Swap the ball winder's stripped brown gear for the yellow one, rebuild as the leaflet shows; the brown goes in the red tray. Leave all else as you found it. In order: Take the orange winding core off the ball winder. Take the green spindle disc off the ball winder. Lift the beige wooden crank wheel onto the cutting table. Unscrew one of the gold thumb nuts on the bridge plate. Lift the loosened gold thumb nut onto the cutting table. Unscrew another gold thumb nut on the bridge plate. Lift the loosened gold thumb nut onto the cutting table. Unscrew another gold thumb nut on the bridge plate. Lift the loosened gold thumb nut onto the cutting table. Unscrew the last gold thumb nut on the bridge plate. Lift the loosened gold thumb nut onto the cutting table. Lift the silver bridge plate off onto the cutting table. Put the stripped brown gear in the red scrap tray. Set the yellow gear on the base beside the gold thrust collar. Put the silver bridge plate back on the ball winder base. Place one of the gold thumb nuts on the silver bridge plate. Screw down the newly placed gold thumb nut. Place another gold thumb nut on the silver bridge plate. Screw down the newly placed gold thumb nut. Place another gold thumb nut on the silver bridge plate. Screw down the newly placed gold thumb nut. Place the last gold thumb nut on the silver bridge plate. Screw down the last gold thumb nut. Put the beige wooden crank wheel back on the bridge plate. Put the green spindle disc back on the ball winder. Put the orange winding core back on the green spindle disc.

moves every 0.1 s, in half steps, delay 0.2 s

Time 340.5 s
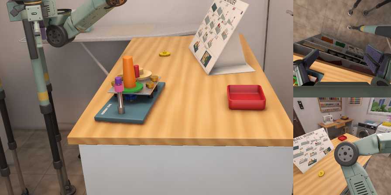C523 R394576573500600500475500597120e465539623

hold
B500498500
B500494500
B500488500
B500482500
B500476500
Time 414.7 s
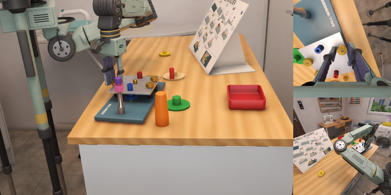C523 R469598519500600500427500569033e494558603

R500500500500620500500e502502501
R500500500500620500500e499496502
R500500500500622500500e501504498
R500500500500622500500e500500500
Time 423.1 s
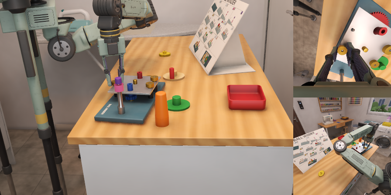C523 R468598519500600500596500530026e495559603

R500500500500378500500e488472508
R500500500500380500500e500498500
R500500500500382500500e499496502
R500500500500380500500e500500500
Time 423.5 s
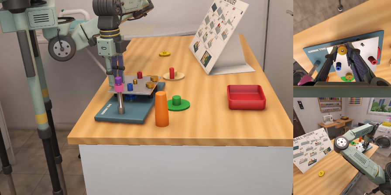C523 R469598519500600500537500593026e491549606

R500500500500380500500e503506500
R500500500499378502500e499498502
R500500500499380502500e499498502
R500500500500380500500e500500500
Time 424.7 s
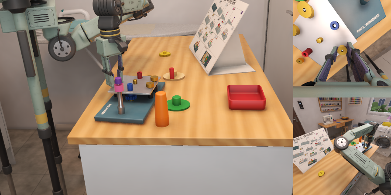C523 R469598519500600500425500434026e491550606

R500500497499380502500e499496502
R500500497499380502500e499498502
R500500497500378500500e501504498
R501500498500386500510e501502498
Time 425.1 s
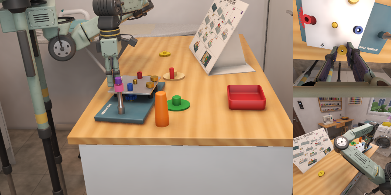C523 R469598519500600500504500400026e490549606

R501500498498430499507
R501500498498472499500
hold
R500498500500508500500
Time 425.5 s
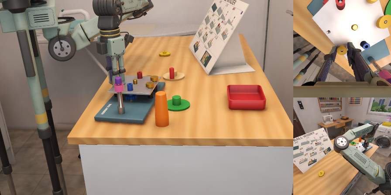C523 R469598519500600500564500423033e490549606

R500498500500550500500e512528492
R500500500500594500500
R500502500500612500500
R500500500500618500500e510526488
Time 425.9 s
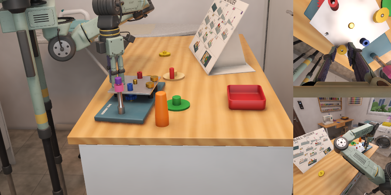C523 R469598519500600499544499410033e491550606

R500500500501618498500e507514492
R500500500501618498500e501502496
R500502500500618500500e498498499
R500500500500618500500e500500500
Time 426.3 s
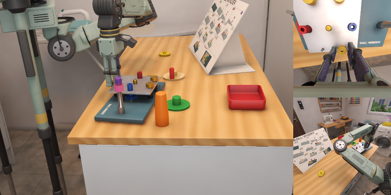C523 R469598519500600500459500409033e494557604

R500500500500620500500e499496502
R500500500500620500500e501504498
R500500500500616500500e500500500
R500500500500618500500e501504498
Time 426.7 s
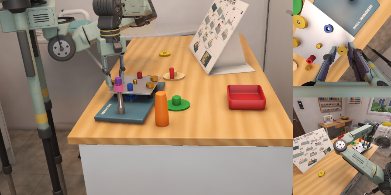C523 R469598519500600500404500473033e494557604

R500500500500620500500e500500500
R500500500500620500500e499496502
R500500500500620500500e501502498
R499500502500618500500e499498502
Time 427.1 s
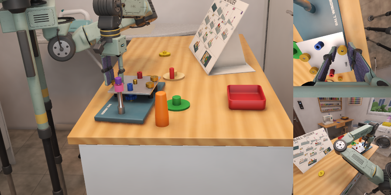C523 R469598519500600500418500557033e494558603

R498500499500618500500e501502498
R500500500498618499500e499498502
R500500500500620500500e500500500
R500500500500618500500e501504498
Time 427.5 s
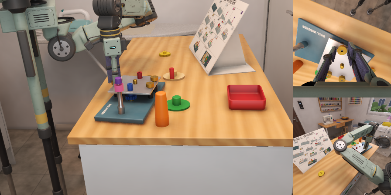C523 R468598519500600500492500600033e494558603

R500500500500620500500e500500500
R500500500500608500486e500500500
R500500500501570498500
hold
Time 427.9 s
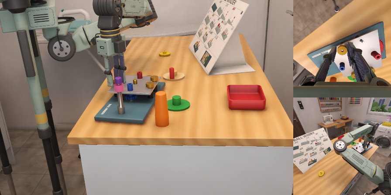C523 R469598519500600500571500570033e494558603

R500500500500504500500
hold
hold
R500500500500492500492
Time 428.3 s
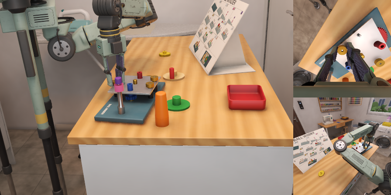C523 R469598519500600500584500554026e494559603

R500500500500452500500
R500500500500408500500
R500500500500386500500
R500500500500382500500e484464513
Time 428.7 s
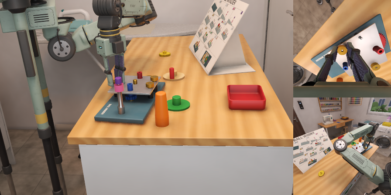C523 R469598519500600500568500573026e494557603

R500500500500382500500e492482506
R500500500500382500500e500500503
R500500500500382500500e502502501
R500500500500382500500e499498502
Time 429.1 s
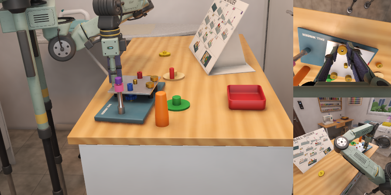C523 R469598519500600500488500599026e491549606

R500500500500382500500e502504501
R500500500500380500500e500500503
R498500499498380499500e499496502
R498500499498380499500e503504500
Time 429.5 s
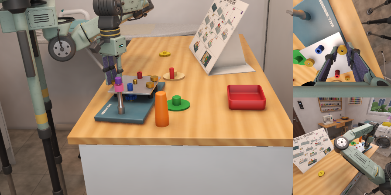C523 R469598519500600500416500555026e491550606

R498500499500382500500e499498502
R498500499500380500500e499498502
R498500499500382500500e504508501
R498500499500382500500e500498503
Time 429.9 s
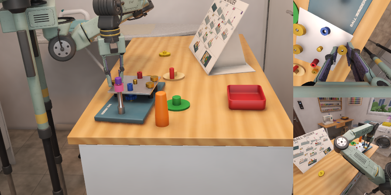C523 R469598519500600500405500470026e491549606

R498500499498382499500e499498502
R498500499498382499500e503506500
R501500498500380500500e500498500
R501500498499378502500e500500500
